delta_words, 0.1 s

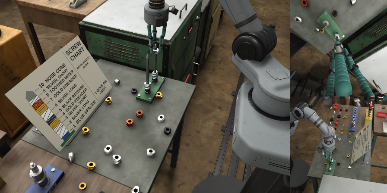R 43 623 945, 0 100 -1, -93 1 36, 31. Base. Camera 841, 0 70 71, 100 1 0

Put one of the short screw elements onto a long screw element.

R down 12 tipaway 1 tipleft 2 close 2 B500500500
